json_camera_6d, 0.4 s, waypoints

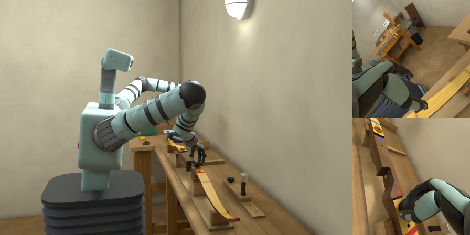R 90 199 1369, 0 98 18, 71 -13 69, 26, tips 13 20 104, 18 58 105, 3 59 105. L -14 29 1850, 2 98 19, 98 -5 17, 58, tips 13 -4 105, 17 -74 105, 3 -75 106. Base. Camera 583, -1 -98 -18
{"right": {"position": [0.090, 0.199, 1.369], "rotation": [-0.701, -0.123, 0.702, 0.713, -0.128, 0.689], "gripper": 0.026, "thumb": [0.013, 0.020, 0.104], "index": [0.018, 0.058, 0.105], "middle": [0.003, 0.059, 0.105]}, "left": {"position": [-0.014, 0.029, 1.850], "rotation": [-0.177, -0.181, 0.967, 0.984, -0.051, 0.170], "gripper": 0.058, "thumb": [0.013, -0.004, 0.105], "index": [0.017, -0.074, 0.105], "middle": [0.003, -0.075, 0.106]}, "base": [0.000, 0.000, 0.000]}

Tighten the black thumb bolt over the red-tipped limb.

{"right": {"position": [0.092, 0.199, 1.369], "rotation": [0.062, -0.176, 0.982, 0.998, 0.010, -0.061], "gripper": 0.011, "thumb": [0.016, 0.045, 0.095], "index": [0.017, 0.040, 0.099], "middle": [0.003, 0.049, 0.102]}, "left": {"position": [-0.014, 0.029, 1.850], "rotation": [-0.177, -0.182, 0.967, 0.984, -0.051, 0.170], "gripper": 0.058, "thumb": [0.013, -0.004, 0.105], "index": [0.017, -0.074, 0.105], "middle": [0.003, -0.075, 0.106]}, "base": [0.000, 0.000, 0.000]}
